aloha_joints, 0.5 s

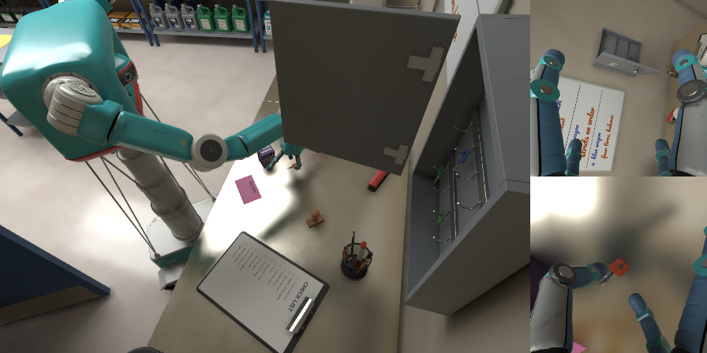R joints 46 26 -36 53 -133 85 -71, 546 -292 32, -2 0 -100, 2 -100 0, 37, tips 0 -25 123, 96 0 108, 0 25 123, -96 0 108. L joints 97 40 -32 120 -103 56 -71, 304 -72 701, 27 -95 -18, -90 -17 -41, 126, tips 0 73 123, 73 0 123, 0 -73 123, -73 0 123. Torso joints 559. Camera 309 -955 885, 11 60 -79, 93 -34 -13
[1.700, 0.696, -0.551, 2.093, -1.803, 0.981, -1.234, 1.00, 0.000, 0.073, 0.123, 0.073, 0.000, 0.123, 0.000, -0.073, 0.123, -0.073, 0.000, 0.123, 0.805, 0.458, -0.622, 0.918, -2.323, 1.475, -1.234, 0.29, 0.000, -0.025, 0.123, 0.096, 0.000, 0.108, 0.000, 0.025, 0.123, -0.096, 0.000, 0.108, 0.559]

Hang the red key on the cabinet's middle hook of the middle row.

[1.700, 0.696, -0.551, 2.093, -1.803, 0.981, -1.234, 1.00, 0.000, 0.073, 0.123, 0.073, 0.000, 0.123, 0.000, -0.073, 0.123, -0.073, 0.000, 0.123, 0.811, 0.432, -0.634, 0.842, -2.327, 1.421, -1.257, 0.29, 0.000, -0.025, 0.123, 0.096, 0.000, 0.108, 0.000, 0.025, 0.123, -0.096, 0.000, 0.108, 0.559]
